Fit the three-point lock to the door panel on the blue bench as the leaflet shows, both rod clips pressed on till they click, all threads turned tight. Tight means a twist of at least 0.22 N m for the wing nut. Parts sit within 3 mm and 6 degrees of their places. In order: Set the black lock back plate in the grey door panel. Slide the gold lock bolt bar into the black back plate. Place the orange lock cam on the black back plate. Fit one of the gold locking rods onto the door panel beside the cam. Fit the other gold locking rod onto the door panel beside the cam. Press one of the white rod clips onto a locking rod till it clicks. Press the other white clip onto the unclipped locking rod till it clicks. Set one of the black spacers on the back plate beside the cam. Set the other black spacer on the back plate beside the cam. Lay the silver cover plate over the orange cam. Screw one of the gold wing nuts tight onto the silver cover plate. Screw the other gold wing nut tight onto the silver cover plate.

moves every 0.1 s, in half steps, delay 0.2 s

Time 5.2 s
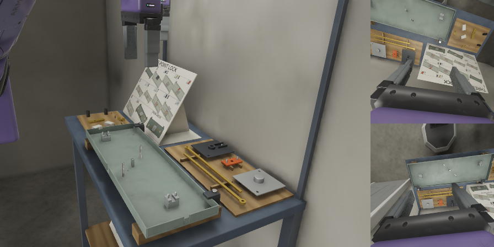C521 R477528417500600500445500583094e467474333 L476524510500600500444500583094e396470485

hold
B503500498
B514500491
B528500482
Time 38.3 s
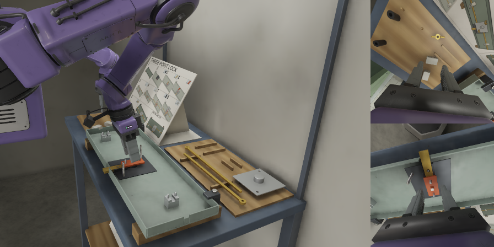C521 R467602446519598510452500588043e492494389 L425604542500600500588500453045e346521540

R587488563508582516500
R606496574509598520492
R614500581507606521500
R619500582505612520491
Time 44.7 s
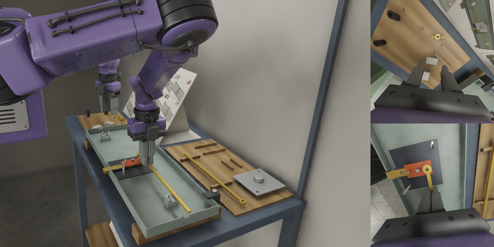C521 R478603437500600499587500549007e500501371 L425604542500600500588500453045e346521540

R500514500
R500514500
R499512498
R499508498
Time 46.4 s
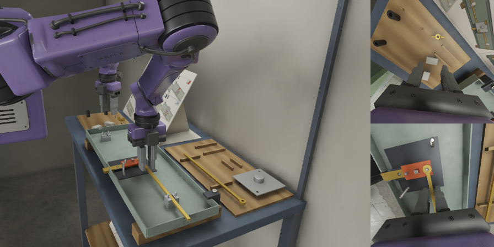C521 R478606437500600500587500549018e500503372 L425604542500600500588500453045e346521540

R529484492500544500500
R545492489500566500500
R561496486500588500500
R568498483500602500500
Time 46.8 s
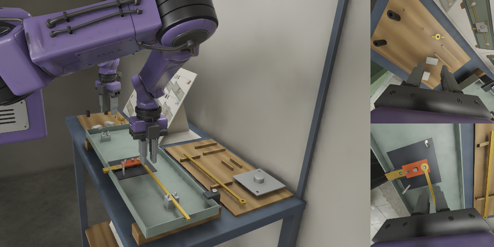C521 R480601436500600500592500540018e500501369 L425604542500600500588500453045e346521540

R575500483499610498500
R574500481499612498500
R576500482499612498500
R576500482502612499500
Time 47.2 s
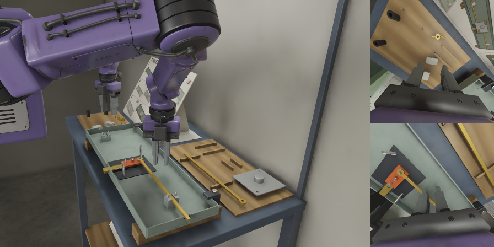C521 R490601434500600500599500490018e500503363 L425604542500600500588500453045e346521540

R576500482502612499500
R576500482500612500500
R576500482500612500500
R576500480499614498500
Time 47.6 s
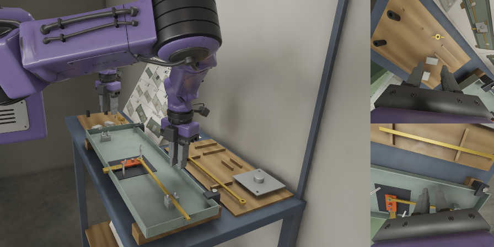C521 R502601432500600500575500434018e501505358 L425604542500600500588500453045e346521540

R574500481499614498500
R575500483499614498500
R576500482500612500500
R576500482500612500500
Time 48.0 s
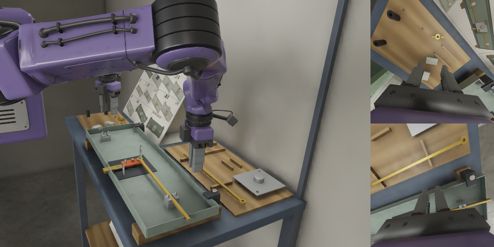C521 R514601429500600500523500403018e501508355 L425604542500600500588500453045e346521540

R576500482500612500500
R575500483499610498500
R570500482500606500500
R561502486499592498500
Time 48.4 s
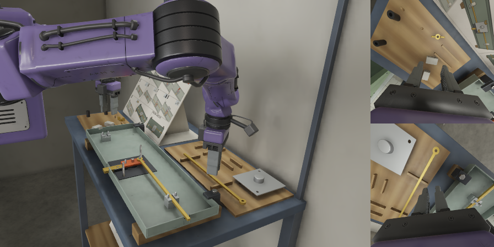C521 R526601426500600500463500407018e502510354 L425604542500600500588500453045e346521540

R547508488501572497500
R529512492499548498500
R516510497500526500500
R508506499500512500500
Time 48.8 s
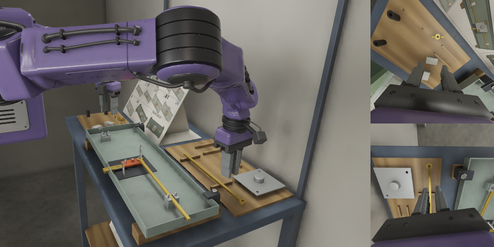C521 R536601424500600500421500438018e502512355 L425604542500600500588500453045e346521540

hold
hold
hold
hold
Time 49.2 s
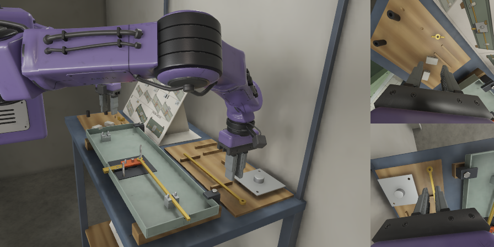C521 R538603423500600500415500448018e502513356 L425604542500600500588500453045e346521540

hold
R497510503
R494524506
R492546509
R492562509
R494562506
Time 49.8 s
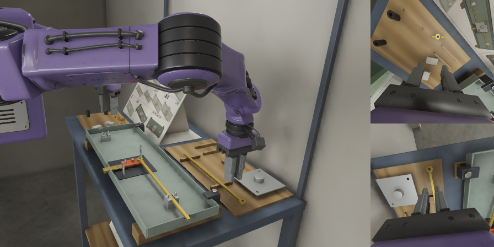C521 R537605424500600500415500448018e502514356 L425604542500600500588500453045e346521540

R496550506502500499500
R499532503
hold
hold
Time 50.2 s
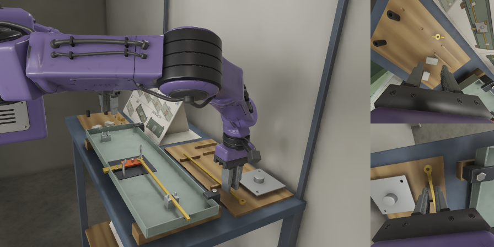C521 R536614425500600500415500448018e503519359 L425604542500600500588500453045e346521540

R500502500500500500482
hold
hold
hold
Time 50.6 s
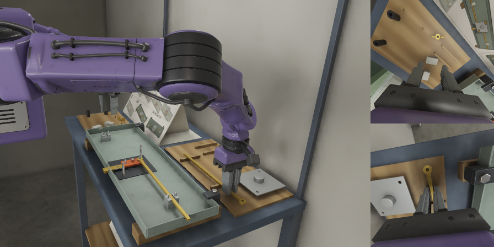C521 R536615425500600500415500448007e503520359 L425604542500600500588500453045e346521540

R499496498
R500482500
R498462501
R492428503
R481404506
R455404516
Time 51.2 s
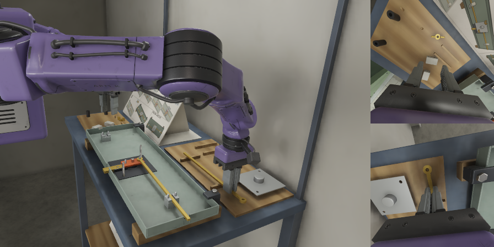C521 R536613425500600500415500448007e503519359 L425604542499600500588500453045e346521540

R427424527
R395454538
R374476547
R361490552501502502500
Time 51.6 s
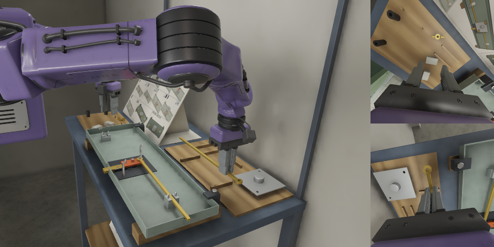C521 R531600427501600500414501448007e502511355 L425604542500600500588500453045e346521540

R356496554
R354498554
R353500552
R351500553
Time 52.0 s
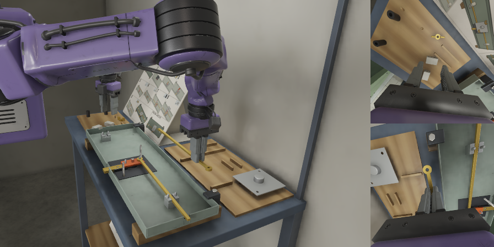C521 R511597435501600500414501449007e502508358 L425604542499600500588500453045e346521540

R354500554e495492578
R354500554501502502500
R356502554
R359508550
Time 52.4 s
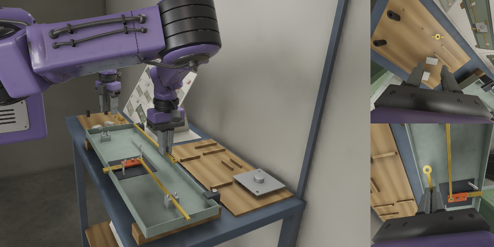C521 R487597443501600500414501449007e501507368 L425604542499600500588501453045e346521540

R370516546
R397522537
R426524525
R458518514
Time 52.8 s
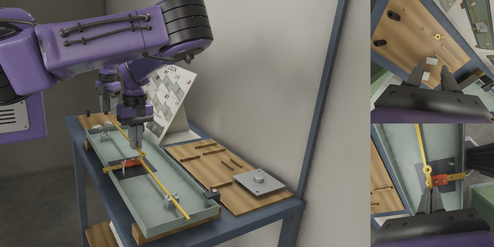C521 R465598451501600500413500450007e499507384 L425604542500600500588500453045e346521540

R479510507
hold
R498500501
hold
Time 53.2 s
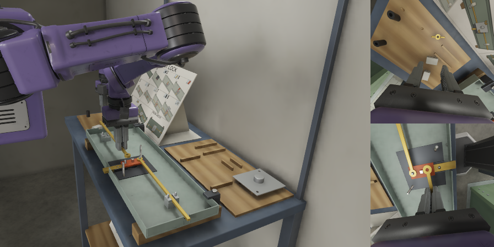C521 R456601455500600500413500450007e497510391 L425604542500600500588500453045e346521540

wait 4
R498500501
R494504502
R491506505502502499500
hold
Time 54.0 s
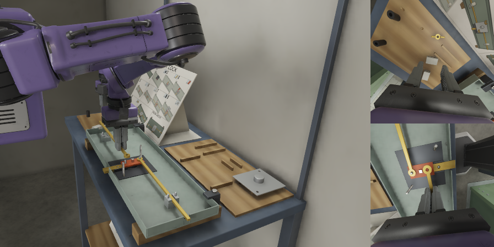C521 R456601455500600500413500450007e497510391 L425604542500600500588500453045e346521540

hold
R498504501
R499510498
R499514498
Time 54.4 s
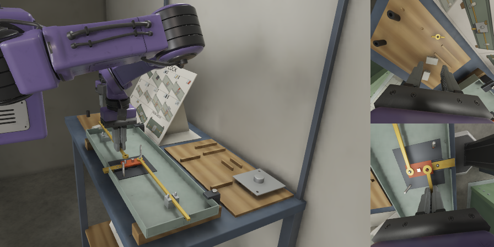C521 R455602455500600500413501451007e497511392 L425604542500600500588500453045e346521540

R500514500
R500514500
R500514500
R500514500
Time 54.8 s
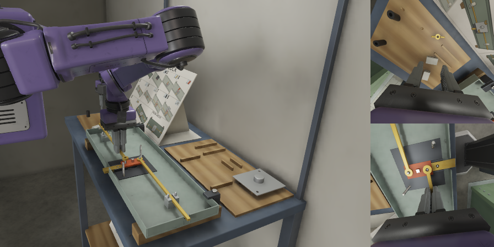C521 R455604455500600500413501451007e497512393 L425604542500600500588500453045e346521540

R500514500
R500510500
hold
hold
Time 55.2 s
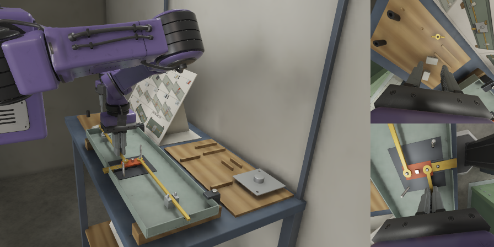C521 R455606455500600500413501451007e497513393 L425604542500600500588500453045e346521540

hold
R500502500500500500511 L500510500
L497524499
L497546499
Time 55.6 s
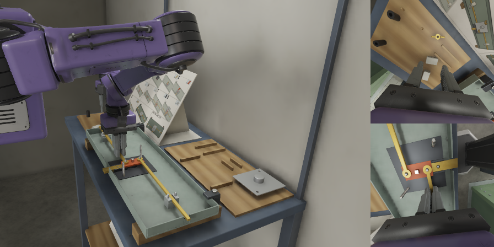C521 R455607455500600501413501451007e497514393 L425604542500600500588500453045e346521540

R500498500 L497562499
R500482500 L497562499
R501468497 L497552499
R506464494 L499532498499502498500
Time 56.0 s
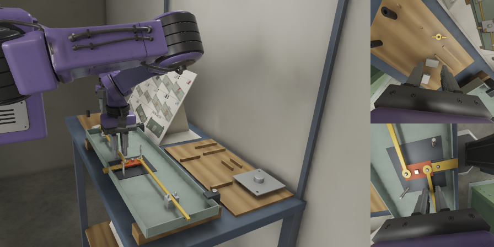C521 R455607455500600501413501451018e497514394 L425610542499600500588501453045e348521541

R514468485
R534476463
R556484436498500501508 L500502500500500500460
R582486411 L500500500500500500460
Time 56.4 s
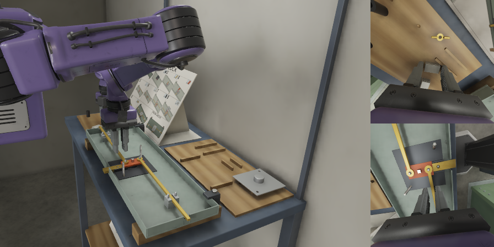C521 R455603455501600501413501451018e497511391 L425616542500600500588500452045e351520542

R597482393500500500511 L500500500500500500490
R606476384 L500500500500500500490
R607470381500500500511e494468339 L499500498500500500490
R609464380e479474340
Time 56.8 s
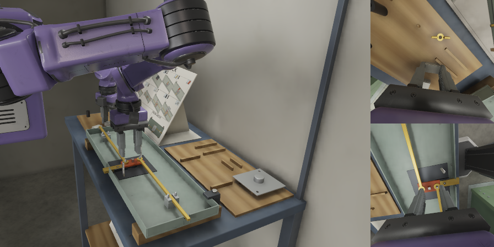C521 R466600443500600500413501451037e501508376 L424617542500600500588500452035e351520542

R607460379 L500498500
R609458378 L500482500
R609458378 L502462499500498500500
R609458378 L504426492500494500500
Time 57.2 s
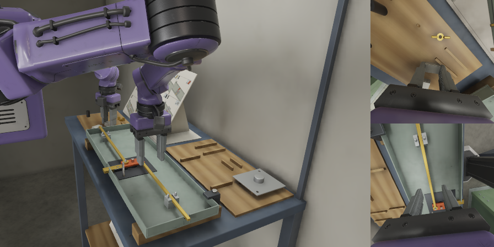C521 R484595424500600501413501451048e499504350 L424617542500600500588500452035e351520542

R609460378498500501503 L507400478500488500500
R609460378 L516394448500472500500
R610462378 L526404415501454502500e505484502
R612466377 L535434380501436502500
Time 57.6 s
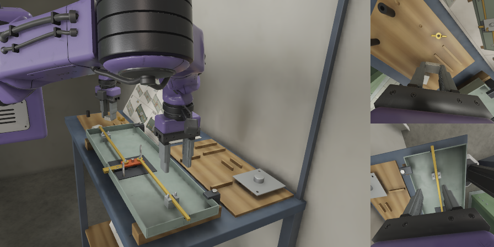C521 R499589408500600501413501451049e490505326 L425610541500600500589500454035e347521540

R612470377 L541464353499422503500
R610478382 L539486337498414501500
R600484390 L535496330498410501500
R580490412 L527506332498412501500e642426494
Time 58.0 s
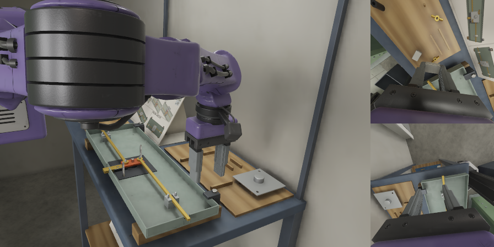C521 R519582387500600501413500451051e481512313 L430595525500600500599500483035e351516541

R558494434 L520514343497420499500e644440483
R535498461 L512522373497436499500e622462480
R518498479497500499500 L509524408497454499500e592480484
L503520446497472499500e557492487
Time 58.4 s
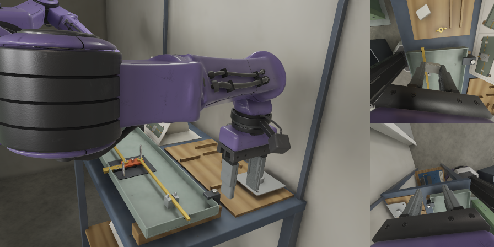C521 R532580372499600501413500451051e477517309 L435595499499600501595500530035e373504541

R502498499 L501512472
hold
hold
hold
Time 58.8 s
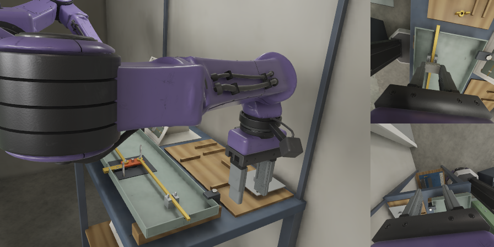C521 R534580370500600500413500451051e477517309 L436598488500600500588500548035e384502539

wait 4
L499500503
L496502508
L495504510500498500500
L494504513
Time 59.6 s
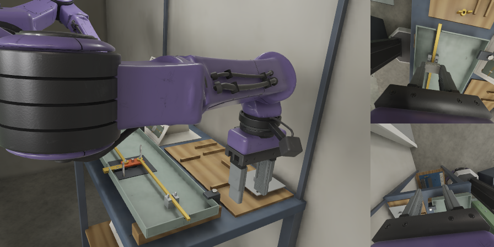C521 R534580370500600500413500451051e477517309 L436599487500600500587500549035e385502539

L492504513501498502500
L491504511
hold
L497504503
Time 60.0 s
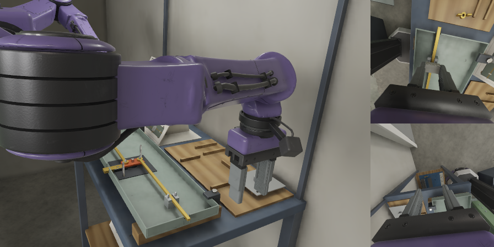C521 R534580370500600500413500451051e477517309 L436599489500600500587500550035e383502540

L498508501
L500512500
L500514500
L500514500
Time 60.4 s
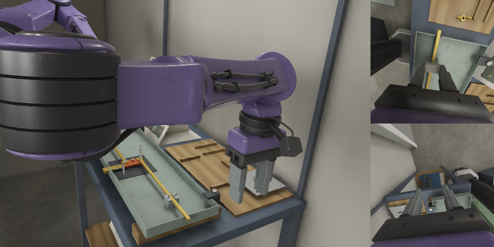C521 R534580370500600500413500451051e477517309 L435600490499600500587501550035e382503540

L500514500
L500516500
L500516500
L500516500
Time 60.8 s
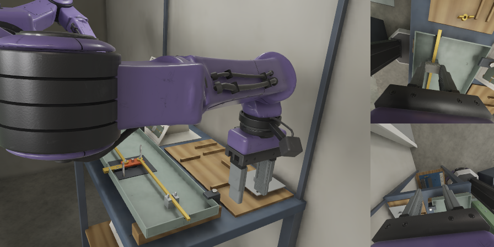C521 R534580370500600500413500451051e477517309 L435602490499600500587501550035e384503540

L500518500
L500524500
L498526501
hold
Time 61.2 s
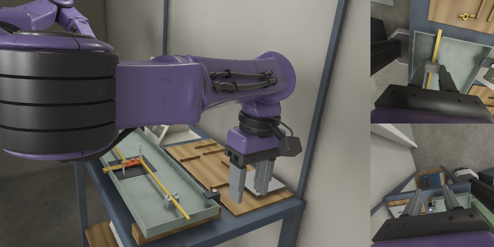C521 R534580370500600500413500451051e477517309 L435603490500600500587500550035e385504540

hold
hold
L498522501
L498516501
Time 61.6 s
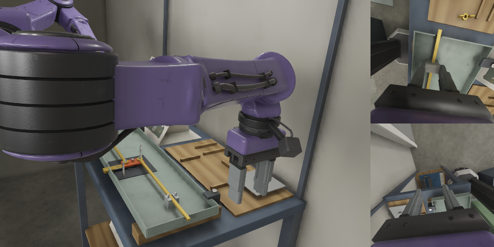C521 R534580370500600500413500451051e477517309 L435603490500600501587500550035e385504540

L498512501e499512504
L500506500
L500502500
L500498500
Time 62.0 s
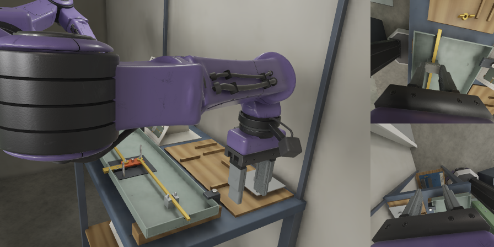C521 R534580370500600500413500451051e477517309 L435603490500600500587500549035e384504540

hold
hold
hold
L500498500500500500511
hold
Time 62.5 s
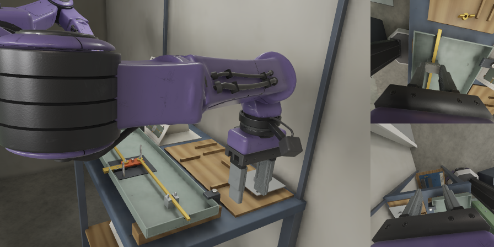C521 R534580370500600500413500451051e477517309 L435603490500600500587500549035e384505540

hold
hold
L498500501
L498488501
L498472501
